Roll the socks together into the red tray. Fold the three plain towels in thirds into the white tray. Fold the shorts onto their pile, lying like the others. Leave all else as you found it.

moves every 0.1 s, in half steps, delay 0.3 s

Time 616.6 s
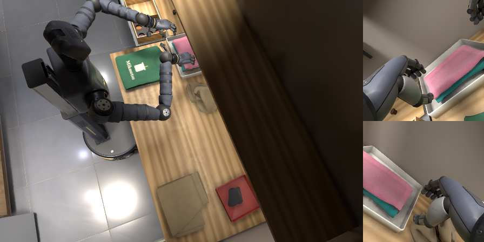C571 R532797448522597512586475543054t515512624i521582625m504582625r487582622l472585609e498781354 L503796501537593507409538485052t515487624i521420625m504420625r488420622l473417610e387760522

R526490427498504501500t500499500i500501500m500501500r500501500l500501500 L461472468500522494500
R526492424498504501500e502488432 L463476466500522494500
R529496421498504504500t500499500i500501500m500501500r500501500 L464480465499522496500
R531496426 L467486465499520496500
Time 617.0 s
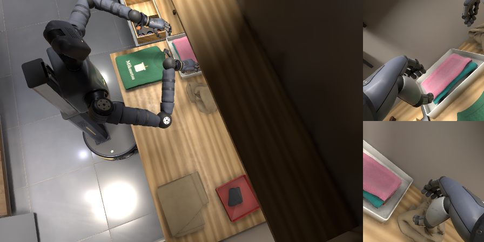C571 R538795434521597510588477541057t515511624i521583625m504583625r487583622l472586609e499780342 L495789494541591500409541498052t515487624i521420625m504420625r488420622l473417610e378756524

R527498431498504501500 L470490468499518496500
R522498446 L476496476499514496500
R515500463498502501500 L486498483500510497500
R508500482 L493500492
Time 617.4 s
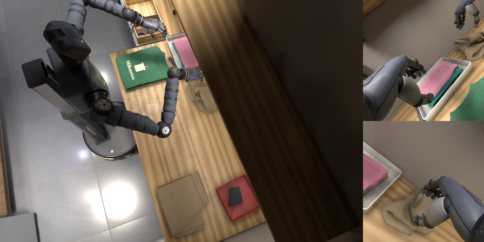C571 R544794417519598509590479539058t515510624i521583625m504584625r487584622l472586609e499778328 L488784487545589494412545512052t515487624i521420625m504420625r488420622l473417610e371753524

R503500495
hold
L500500500
Rt500498500i500503500m500503500r500502500l500502500
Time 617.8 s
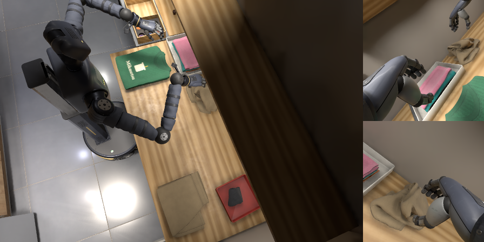C571 R547793409519598508590479537058t515510624i521584625m504584625r487584622l472586609e498777321 L484783483546588491414547519052t515487624i521420625m504420625r488420622l473417610e368752524

R501506502
R504514502502500499500t500496500i500503500m500503500r500504500l500503499
R505522503503500495500t500495500i500504500m500504500r500505500l500504499
R507528502503500492500i500503500r500503500l500503499
R508534503503500492500t500493500i500507500m500507500r500506500l500505498
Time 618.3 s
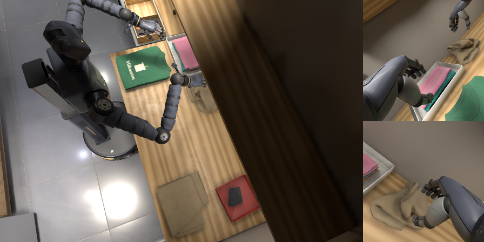C571 R548794409519598508590479538063t515508624i521586625m504586625r487586622l472589609e498777321 L484783483546588491414547519052t515487624i521420625m504420625r488420622l473417610e368752524

R511538504503500492500t500497500i500503500m500503500r500503500l500502499
R510540505503500492500t500494500i500506500m500506500r500507500l500505498e490514495
R510540505503500492500t500497500i500503500m500503500r500504500l500502499
R510538505503500492500t500496500i500504500m500504500r500504500l500503499
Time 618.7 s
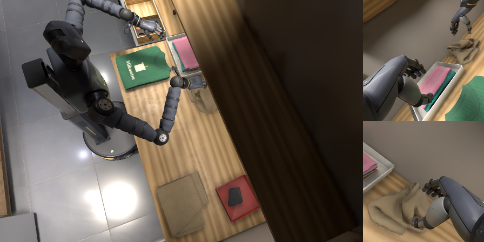C571 R550801410524596510589474537075t515502624i521592625m504592625r487592622l472593608e496780319 L484783482546588491414547519052t515487624i521420625m504420625r488420622l473417610e368752524

R510540505502500493500
R511540504502500496500
R511540504
R511538504
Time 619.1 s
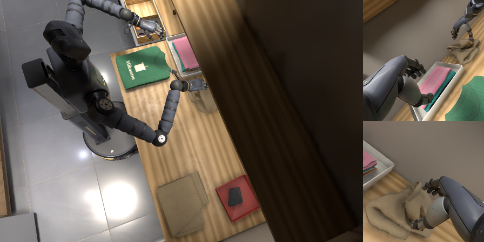C571 R552809411530595512587468536084t514497624i521597625m504596625r487597622l472597606e494784319 L484783482546588491414547519052t515487624i521420625m504420625r488420622l473417610e368752524

R510538505
R510536505
R508532503
R507524502
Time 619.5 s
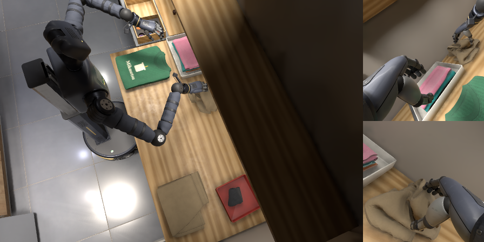C571 R555818412531594513587466536086t514496624i521597625m504597625r487598622l472598606e492788320 L484783483546588491414547519052t515487624i521420625m504420625r488420622l473417610e368752524

R503516500
R503508500
hold
R500500500
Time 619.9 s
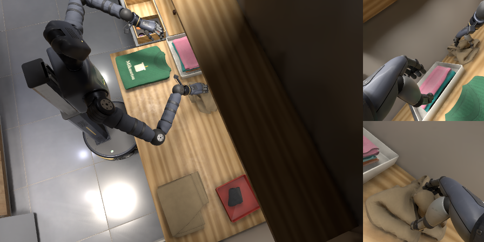C571 R556824413531594513587466536086t514496624i521597625m504597625r487598622l472598606e491790321 L484783483546588491414547519052t515487624i521420625m504420625r488420622l473417610e368752524

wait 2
Rt501505501i500497501m500498501r500493500l500495502
R500502500t501514501i500492501m500496500
Rt500505500i500495500m500495500r500496500l500497501
R499502498t500502499m500495500r500497500l500497501
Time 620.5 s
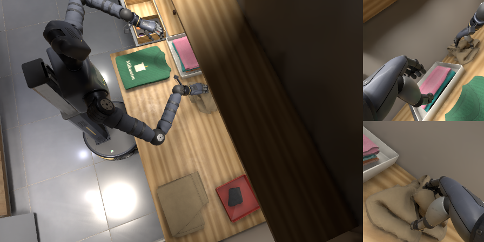C571 R556824413531594513587466536086t514496624i521597625m504597625r487598622l472598606e490791322 L484783483546588491414547519052t515487624i521420625m504420625r488420622l473417610e368752524

R499502498t500499499i500498499m500495500
R499504498t500507500i500497500m500498500r500496500l500496502
Rt501522499i500489501m500493500r500495500l500496501
R498502501t500505500i500494500m500495500l500495501
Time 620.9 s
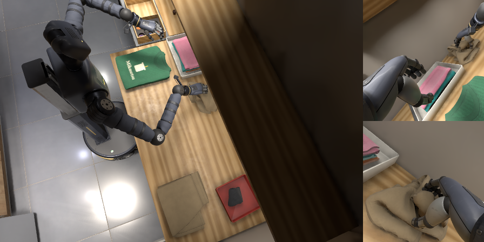C571 R556825412531594513587466536072t515504624i521592625m504592625r487591622l472592608e490791322 L484783483546588491414547519052t515487624i521420625m504420625r488420622l473417610e368752524

R498502501m500495500r500496500l500496500
R499504498t500505500i500498500r500495500l500496500
Rt501526495i499489499m500493499l500497500
R499502498t502532493i499486499m500492499
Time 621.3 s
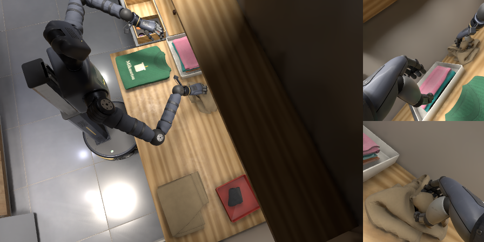C571 R556825413531594513587466536054t516516624i521584626m504586625r487586622l473587609e490791321 L484783483546588491414547519052t515487624i521420625m504420625r488420622l473417610e368752524

Rt504538485i499478496m501486498r500495500l500495500
R498504501t502522491m501487498r500491500l500492500
Rt500506499i500490498m500491499r500490500l500491500
R499502498t499495503i500495499m500496500r500491500l500492500
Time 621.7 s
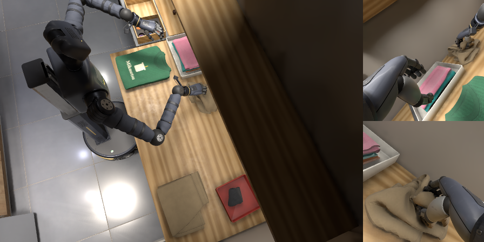C571 R556826412531594513587466536020t517540619i520573625m504579624r487581622l473583609e490791321 L484783482546588491414547519052t515487624i521420625m504420625r488420622l473417610e368752524

Rt499493504i500496500m500498501
R499502498t499490504i500499500m500499501r500498500l500498500
Rt499484505i500502501m500501501r500502500l500501500
Rt499481504i501504501m500502501r500503500l500503500
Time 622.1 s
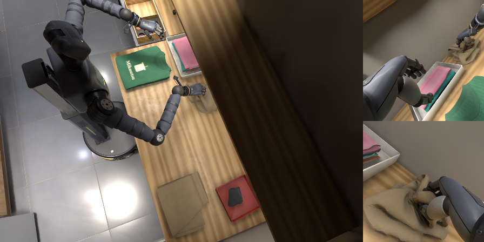C571 R556826412531594513587466536008t517546618i520567624m504570624r487570622l473572609e490792321 L484783483546588491414547519052t515487624i521420625m504420625r488420622l473417610e368752524

Rt499484503i501504501
Rt499488501
Rt500493500i500501500
Rt500498500
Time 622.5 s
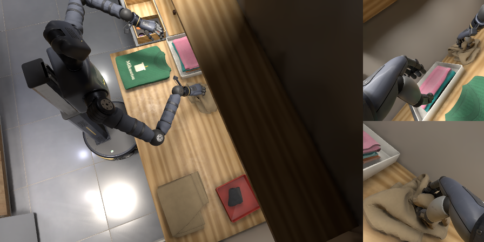C571 R556827412531594513587466536027t515528624i521570625m504571625r487571622l473573609e490792321 L484783483546588491414547519052t515487624i521420625m504420625r488420622l473417610e368752524

Rt500502500r500497500l500496500
Rt501518497i500493499m500496499r500494500l500494500
Rt503533490i499484496m500491497
Rt505541482i499478493m500487496l500497500
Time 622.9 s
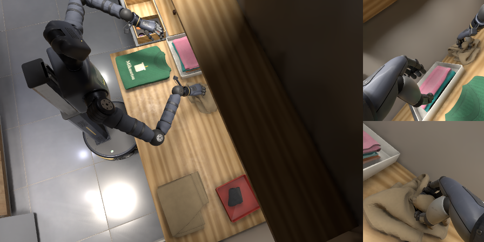C571 R556827412531594513587466536037t515519624i521571625m504572626r487572622l473574609e490792321 L484783483546588491414547519052t515487624i521420625m504420625r488420622l473417610e368752524

Rt503529486i499483494m500489497r500496500l500496500
Rt503518491i500486495r500496500l500496500
Rt503520491i500483495m500491498r500495500l500496500
R499502498t503522489i499482494m501490497r500496499l500496500
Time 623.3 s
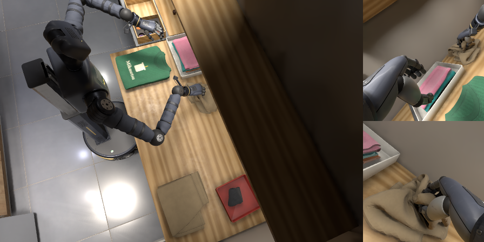C571 R556827412531594513587466536004t516544619i521562624m504565623r487566622l473568609e490792321 L484783483546588491414547519052t515487624i521420625m504420625r488420622l473417610e368752524

Rt503523487i499480493m501490497r500496499
Rt503526485i499478492m501488496r500495499l500496500
hold
R497502500t503527484i497478491
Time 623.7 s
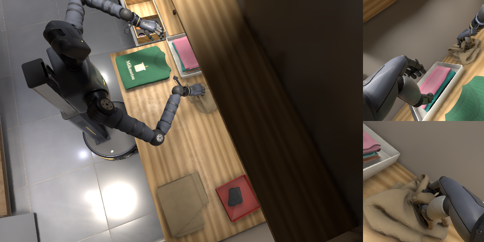C571 R556827412531594513587466536003t517544620i521563625m504563624r487562622l473562609e490792321 L484783483546588491414547519052t515487624i521420625m504420625r488420622l473417610e368752524

Rt503529484i497478491m500488495r501496500l500498500
Ri499477491
hold
Rt503529483i498476490m500487495r500497499l500498500
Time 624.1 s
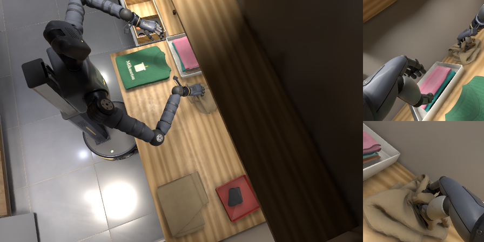C571 R555827412531594513587466536003t516543620i519562625m505561625r487559622l473559609e490792321 L484783483546588491414547519052t515487624i521420625m504420625r488420622l473417610e368752524

Rt501530482i495476490r500496499
hold
hold
Ri504475490
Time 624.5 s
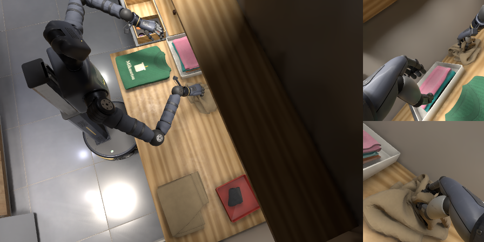C571 R555827412531594513587466536002t517544621i519562625m504560625r487557622l473557609e489792321 L484783482546588491414547519052t515487624i521420625m504420625r488420622l473417610e368752524

Rt503530482m502489495l500499500
Ri500474489
Rt499532482i491476490m501488495r500498500
Rt500532481m500487494l500499500
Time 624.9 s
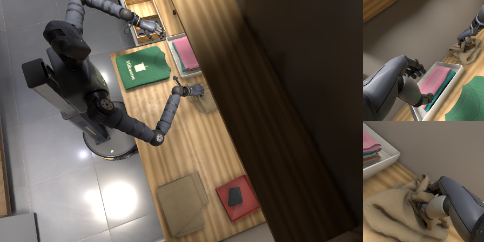C571 R555827412531594513587466536001t521544621i525561626m503559625r487555622l473556609e489792321 L484783482546588491414547519052t515487624i521420625m504420625r488420622l473417610e368752524

Rt501532481i494474488
Ri489476490m500486494r500497499l499498500
Rt500533480i491475489
hold
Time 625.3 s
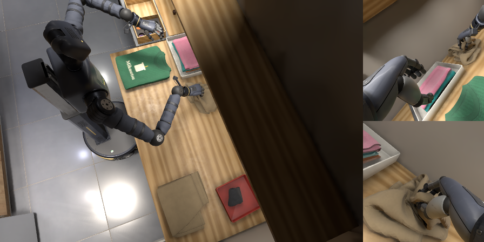C571 R555827412531594513587466536002t522543622i530560626m504559626r487554622l473555609e489792321 L484783482546588491414547519052t515487624i521420625m504420625r488420622l473417610e368752524

Rt502533480i494473488
hold
hold
R500500500e504494499
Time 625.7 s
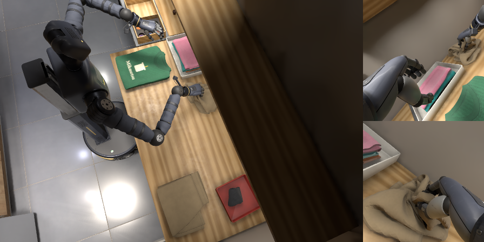C571 R555827412531594513587466536001t518544622i520562627m503557625r487552622l472553609e489792321 L484783483546588491414547519052t515487624i521420625m504420625r488420622l473417610e368752524

R500490500 L499500498499502498500
R499478498502498499500 L499500496
R497462497502498496500 L499502493499504496500
R496448495503498495500t501533480 L501500489498506491500t500499500i500501500m500501500l500501500
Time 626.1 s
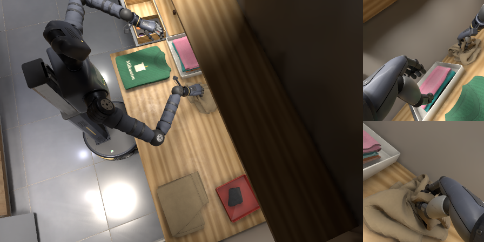C571 R555827412531594513587466536001t520543622i524561627m503558625r487552622l472553609e490791321 L484783482546588490414547519052t515487624i521420625m504420625r488420622l473417610e368752524

R496436495503496492500 L501500489498506491500
R495430494503496492500i495473488 L501500489498506491500
R493430492502496493500m502487494e510472481 L499500487498506491500
R492430491503496495500e510470481 L499500487498508491500
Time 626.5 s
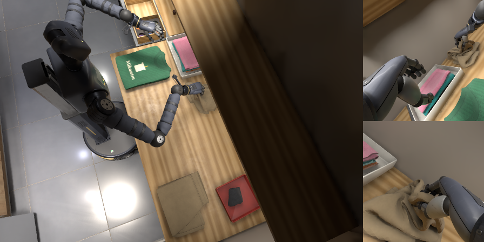C571 R555819412533593515586463537001t520543622i524561627m503558626r487552622l472553609e491789319 L484784481549587488416550521052t515487624i521420625m504420625r488420622l473417610e367753524

R494430490503494492500e507474478 L501500486496508490500
R491430489505494490500e504476478 L502502487496508490500
R489430488506494489500 L501504486495508491500
R488432486506492489500 L501504486495508491500
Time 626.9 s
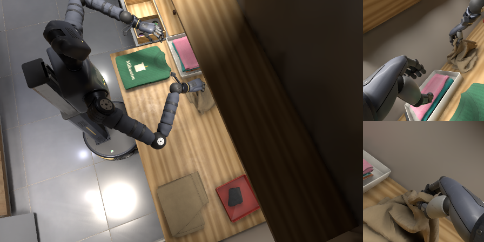C571 R554803410538590519582457539001t520544622i523562627m505558626r487552622l472553609e492784315 L485783478554583484421556525050t515486624i521421625m504421625r488420622l473418610e367754524

R488432486506492489500 L501508486496508490500
R487430485506492489500 L502508487496508490500
R486432483505492490500 L502508487496508490500
R486432483505492490500 L502506485496508490500
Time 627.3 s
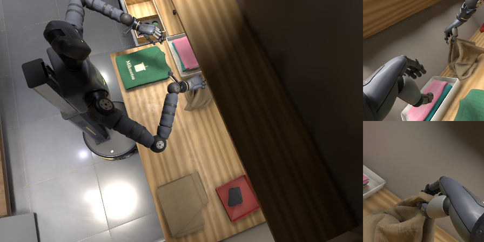C571 R552790408544587524577450540001t520544622i523562627m505557626r487551621l472553609e493779309 L485784475558579478426562527050t515486624i521421625m504421625r488420622l473418610e367755524

R486432483506494489500 L502508485495508491500
R484432485506494489500e497470476 L502506485495508491500
R484432485506492489500e496468474 L501506483495510488500
R485432486506492489500e496470477 L500508482494510487500
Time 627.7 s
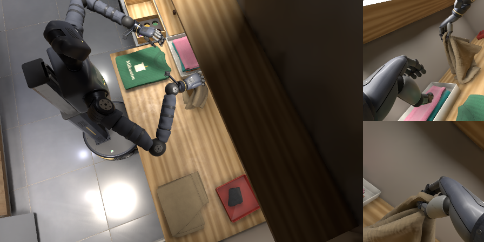C571 R549773404549581531569442542001t520544622i523562627m505557626r487551621l472553609e492774304 L486786471563573472434569530050t515486624i521421625m504421625r488420622l473418610e368756524

R484434485506492492500 L500508482492508488500
R484434485506492492500 L500510482494508490500
R483438486506492492500i496471487 L500508482494510490500
R485444486505492493500 L498506483495508491500
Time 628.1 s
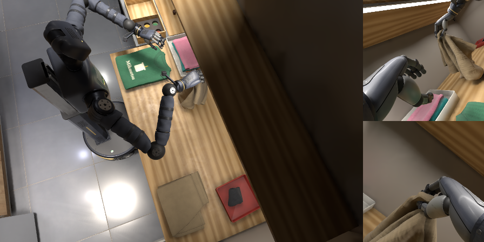C571 R546759401554576537562435543001t521544621i523562627m505557626r487551621l472553609e491768299 L487787467566566464442575531050t515486624i521421625m504421625r488420622l473418610e371756524

R488458489503494495500 L499504487496506493500
R492470494503496495500 L499504490496504495500
R495484497
hold
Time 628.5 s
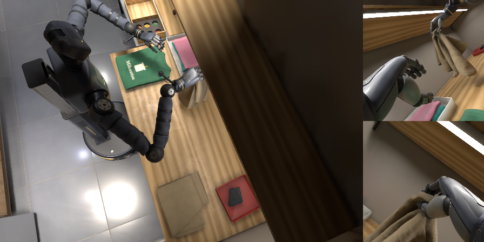C571 R543747399555572543557430544000t520544621i522562627m505557626r487551621l472553609e490763294 L487788464568560458449580531050t515486624i521421625m504421625r488420622l473418610e373758524

hold
hold
B499500500
B492500500
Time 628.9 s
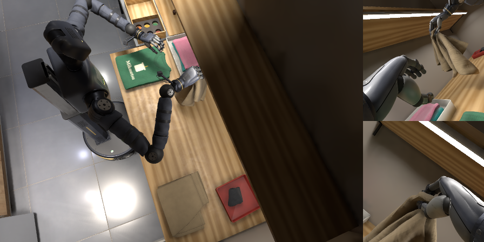C571 R542744398556570545554428544000t520544621i522563627m505557626r487551621l472553609e489761293 L487789462569558456451582531050t515486624i521421625m504421625r488420622l473418610e374759523

B479500500
R493494498 B464500500
B452500500
B444500500
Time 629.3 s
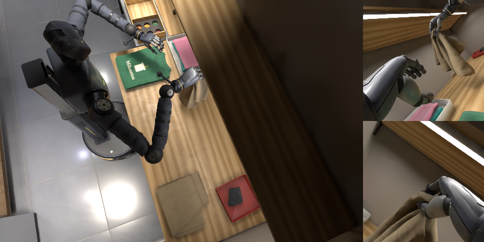C571 R541744397555570545555429544000t520544621i522563627m505557626r487551621l472553609e488762292 L486789462569558456451582530050t515486624i521421625m504421625r488420622l473418610e373759523

B441500500
B443500500
B448500500
B458500500
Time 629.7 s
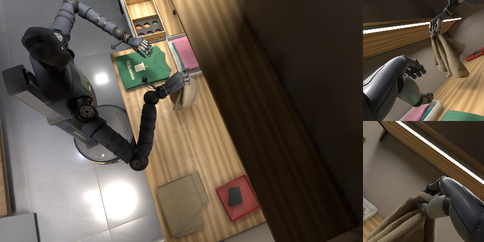C571 R521743387556570545554428543000t520544621i522563627m505557626r487551621l472553609e472762284 L466789452569558456451582531050t515486624i521421625m504421625r488420622l473418610e356759514

B470500500
B485500500
hold
hold
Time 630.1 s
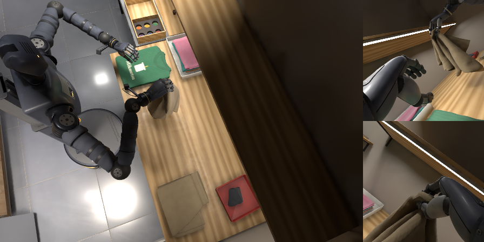C571 R502743378556569545554428543000t520544621i522563627m505557626r487551621l472553609e452762274 L447788442569558456451582531050t515486624i521421625m504421625r488420622l473418610e336759504

hold
hold
hold
hold
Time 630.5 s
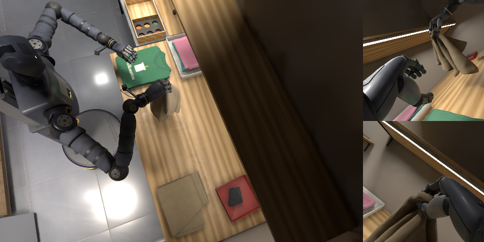C571 R501744377556570545555428543000t520544621i522563627m505557626r487551621l472553609e448762272 L446789442569558456451582531050t515486624i521421625m504421625r488420622l473418610e333759502

hold
hold
hold
hold
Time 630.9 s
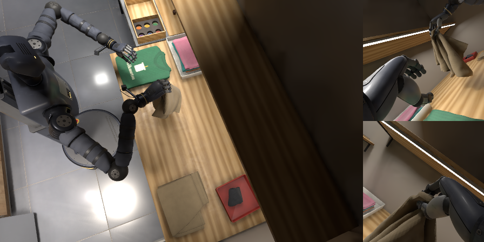C571 R501743377556570545555428543000t520544621i522563627m505557626r487551621l472553609e448762272 L446789441569558456451582531050t515486624i521421625m504421625r488420622l473418610e333759502

R499496498 L500498500
R500488500e500490500 L500490500e500490500
R500474500e500476500 L500476500e500476500
R497460500e500462500 L497462500e500462500
